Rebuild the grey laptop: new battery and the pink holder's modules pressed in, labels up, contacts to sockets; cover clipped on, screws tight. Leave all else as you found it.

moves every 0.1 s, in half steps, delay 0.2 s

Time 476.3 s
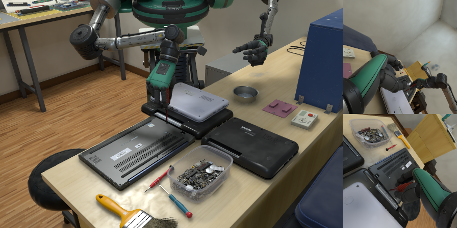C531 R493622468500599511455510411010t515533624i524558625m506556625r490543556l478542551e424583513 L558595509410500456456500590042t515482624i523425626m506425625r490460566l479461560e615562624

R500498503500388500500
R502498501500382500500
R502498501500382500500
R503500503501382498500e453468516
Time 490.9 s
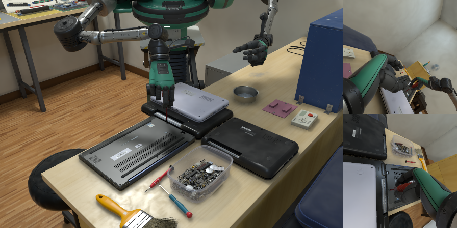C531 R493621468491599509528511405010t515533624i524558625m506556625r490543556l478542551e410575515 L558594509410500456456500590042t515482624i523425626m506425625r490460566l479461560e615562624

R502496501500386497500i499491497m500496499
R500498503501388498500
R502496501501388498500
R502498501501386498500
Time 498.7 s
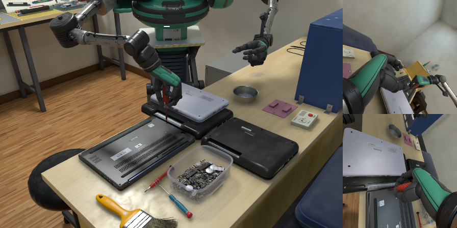C531 R494622468490599490596512526009t516533624i524558625m506556624r490543556l478542551e409572515 L558594509410500456456500590042t515482624i523425626m506425625r490460566l479461560e615562624

R499500502500382500500e577480465
R497498500500382500500
R497498500500382500500
R497502500500386503500e567466477
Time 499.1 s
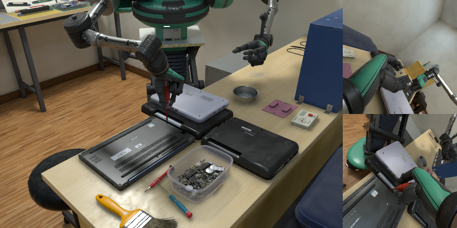C531 R494622468502599486543512589009t516533624i524558625m506556625r490543556l478542551e423571507 L558594508410500456456500590042t515482624i523425626m506425625r490460566l479461560e615562624

R497500500500420503500
R497498500500466503500e519478492
hold
hold
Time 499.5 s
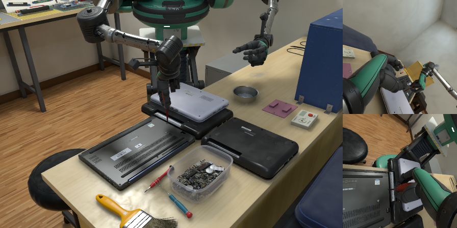C531 R494622468510599490479512597009t516533624i524558625m506556625r490543556l478542551e435565503 L558595508410500456456500590042t515482624i523425626m506425625r490460566l479461560e615562624

R502504501
R502506501
R502506501
hold
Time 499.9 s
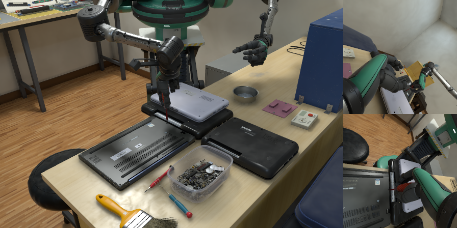C531 R494623469510599490478512597009t516533624i524558625m506556625r490543556l478542551e436564503 L558595508410500456456500590042t515482624i523425626m506425625r490460566l479461560e615562624

R499502502
hold
hold
hold
R497500500
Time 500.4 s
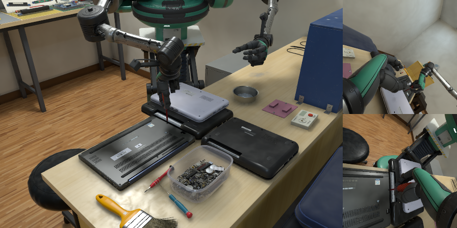C531 R494623469510599490478512597009t516533624i524558625m506556625r490543556l478542551e436564503 L558595509410500456456500590042t515482624i523425626m506425625r490460566l479461560e615562624

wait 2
R500500500
hold
R500500500500502500500
R501502498500514500500
R501502498500530500500
R501502498500546500500
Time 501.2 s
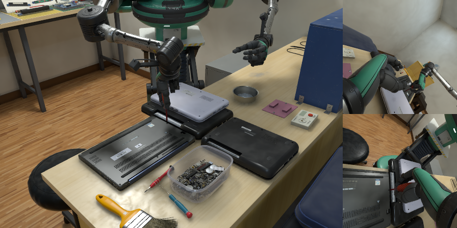C531 R493623469509599490480512597009t516533624i524558625m506556625r490543556l478542551e436564503 L558595509410500456456500590042t515482624i523425626m506425625r490460566l479461560e615562624

R501504498500560500500
R503504500498576499500
R502504501498590499500
R501504498500598500500
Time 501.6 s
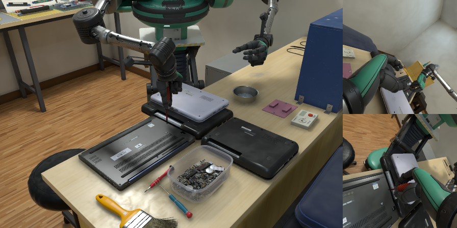C531 R494623468505599487516512598009t516533624i524558625m506556625r490543556l478542551e432566504 L558594509410500456456500590042t515482624i523425626m506425625r490460566l479461560e615562624

R500504497501602498500
R500504497501602498500
R498504499498602499500
R500504500500598500500
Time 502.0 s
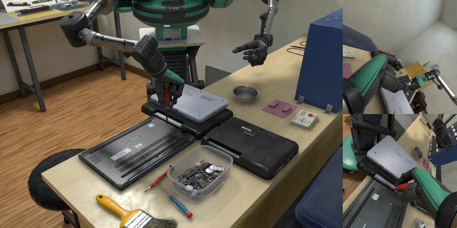C531 R494623468495599487576512564009t516533624i524558625m506556625r490543556l478542551e419570509 L558595509410500456456500590042t515482624i523425626m506425625r490460566l479461560e615562624

R500504500500594500500
R498504499500588500500
R498504499498582499500
R498506499498570499500
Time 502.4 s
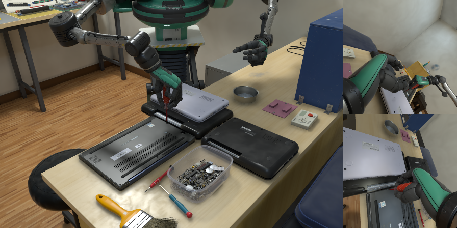C531 R494623468487599493599513500009t516533624i524558625m506556625r490543556l478542551e408571515 L558595509410500456456500590042t515482624i523425626m506425625r490460566l479461560e615562624

R500504500500554500500
R499504502500530500500
R499504502500512500500
hold
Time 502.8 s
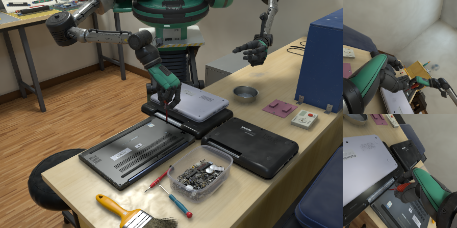C531 R494623468486599499589512457009t516533624i524558625m506556625r490543556l478542551e404572517 L558594509410500456456500590042t515482624i523425626m506425625r490460566l479461560e615562624

hold
R500504500500502500500
R498506499502514501500
R498506499502530501500
R498506499500546500500
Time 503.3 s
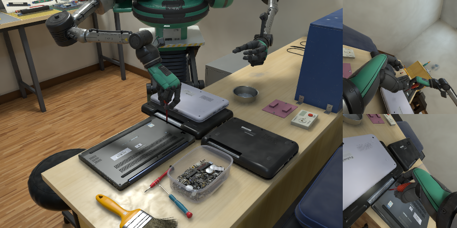C531 R494623468486599499588512454009t516533624i524558625m506556625r490543556l478542551e404572518 L558594509410500456456500590042t515482624i523425626m506425625r490460566l479461560e615562624

R498504499500560500500
R498506499502574501500
R498506499500584503500t501516495
R497504497499592502500
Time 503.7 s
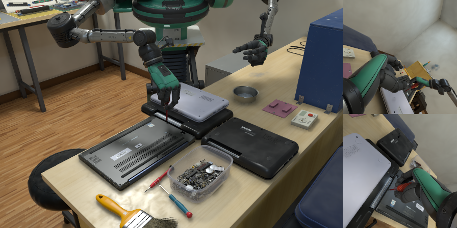C531 R493623468487599504570512429009t516533624i524558625m506556625r490543556l478542551e405574518 L558594509410500456456500590042t515482624i523425626m506425625r490460566l479461560e615562624

R496504499499598502500
R497506500500598500500
R498504499500590503500
R500504500500574503500
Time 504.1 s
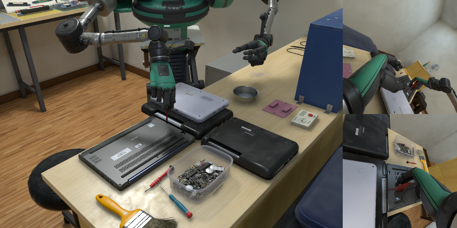C531 R493623468491599511513512402009t516533624i524558625m506556625r490543556l478542551e413579515 L558594509410500456456500590042t515482624i523425626m506425625r490460566l479461560e615562624

R499504502500558503500
R499504502500534500500
hold
hold
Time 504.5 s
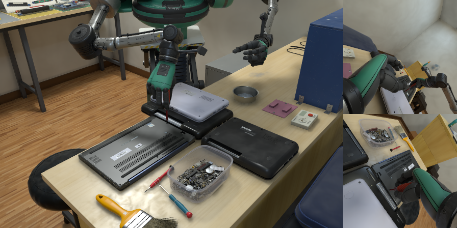C531 R493623468498599514460512409009t515533624i524558625m506556625r490543556l478542551e424583513 L558594509410500456456500590042t515482624i523425626m506425625r490460566l479461560e615562624

R500496500
R500490500502492501500
R503490500500452500500
R503494500500410500500e435472507
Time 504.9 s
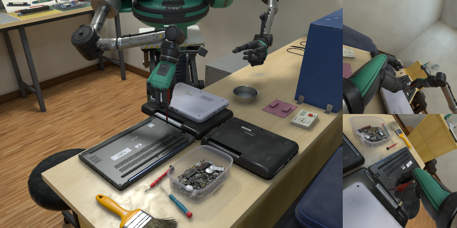C531 R493623468499599514455512412009t515533624i524558625m506556625r490543556l478542551e426584513 L558594509410500456456500590042t515482624i523425626m506425625r490460566l479461560e615562624

R500496503500388500500
R502498504500382500500t503517495
R503498503501382498500
R503498503501382498500
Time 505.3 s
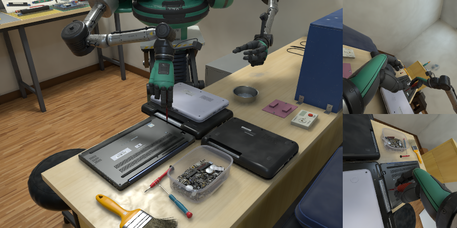C531 R493622468491599513506513401009t515533624i524558625m506556625r490543556l478542551e415579514 L558595509410500456456500590042t515482624i523425626m506425625r490460566l479461560e615562624

R500498503500382497500e466472511
R500498503501382496500
R499496502501382496500
R500498503501382498500
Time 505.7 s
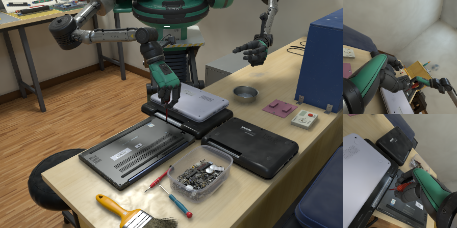C531 R494622468484599502579514440009t516533624i524558625m506556625r490543556l478542551e406574517 L558595508410500456456500590042t515482624i523425626m506425625r490460566l479461560e615562624

R502498501501382498500
R502498501501382498500
R499498502501382498500
R499498502503382500500
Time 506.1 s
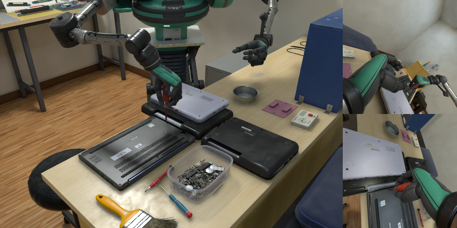C531 R494622468488599491597514520009t516533624i524558625m506556625r490543556l478542551e410572514 L558594508410500456456500590042t515482624i523425626m506425625r490460566l479461560e615562624

R499500502503382500500e579480463
R499500502502382501500
R497500500502382501500
R499500502502388501500e564456477
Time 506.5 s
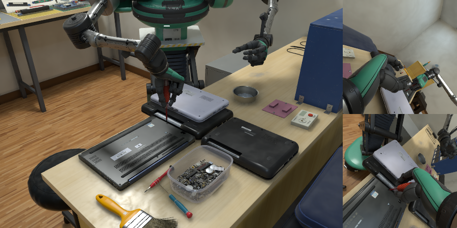C531 R494622468500599486549512586009t516533624i524558625m506556625r490543556l478542551e424571507 L558594508410500456456500590042t515482624i523425626m506425625r490460566l479461560e615562624

R497498500502428501500
hold
R499500502500496503500
hold
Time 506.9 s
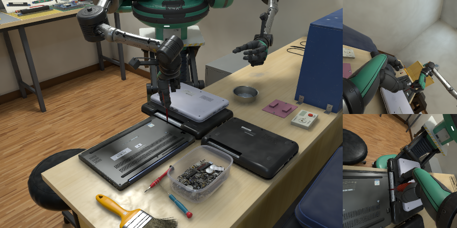C531 R494622468509599490479512597009t516533624i524558625m506556625r490543556l478542551e436564503 L558594508410500456456500590042t515482624i523425626m506425625r490460566l479461560e615562624

R500500500
R500504500
R500506500
R500504500
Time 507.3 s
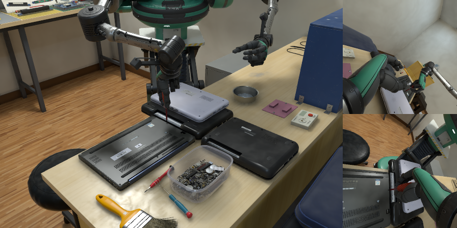C531 R493622469508599490477511597009t516533624i524558625m506556625r490543556l478542551e437564503 L558595508410500456456500590042t515482624i523425626m506425625r490460566l479461560e615562624

R500502500
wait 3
R501500498
hold
hold
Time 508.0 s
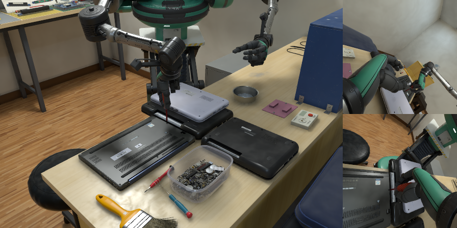C531 R494623469508599490477511597009t516533624i524558625m506556625r490543556l478542551e437564503 L558595509410500456456500590042t515482624i523425626m506425625r490460566l479461560e615562624

R500500500
hold
R500500500500502500500
R500502500500514500500
R501502498498530499500
R503502500498546499500
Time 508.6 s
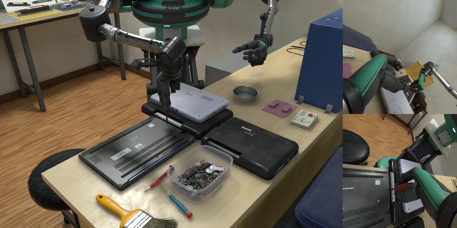C531 R494623468508599490479511597009t516533624i524558625m506556625r490543556l478542551e437564503 L558595509410500456456500590042t515482624i523425626m506425625r490460566l479461560e615562624

R503504500500560500500
R501504498500576500500
R501504498498590499500
R498504499498598499500
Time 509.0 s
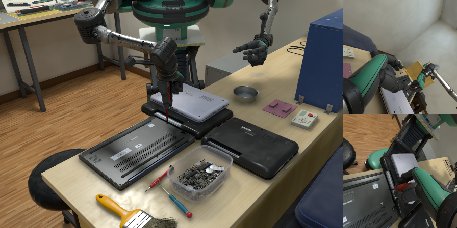C531 R494623468503599487515512598009t516533624i524558625m506556625r490543556l478542551e433566504 L558594509410500456456500590042t515482624i523425626m506425625r490460566l479461560e615562624

R498504499500602497500
R498504499501602498500
R498504499500600500500
R498504499500598500500
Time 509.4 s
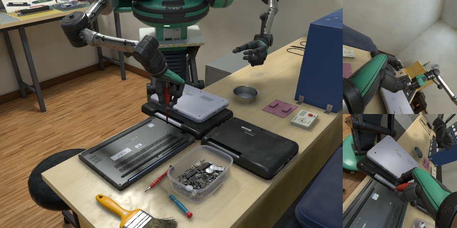C531 R494623468494599487576513564009t516533624i524558625m506556625r490543556l478542551e420570508 L558594509410500456456500590042t515482624i523425626m506425625r490460566l479461560e615562624

R497504500498594499500
R497504500498588499500
R497506500500582500500
R498506499500568500500
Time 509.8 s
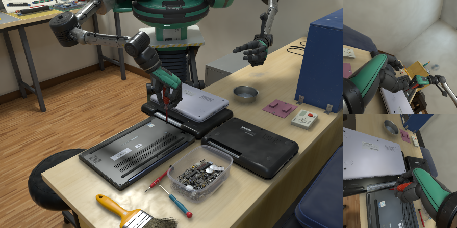C531 R494623468487599493599513501009t516533624i524558625m506556625r490543556l478542551e408572515 L558595509410500456456500590042t515482624i523425626m506425625r490460566l479461560e615562624

R499504502500554500500
R499504502500532500500
hold
hold
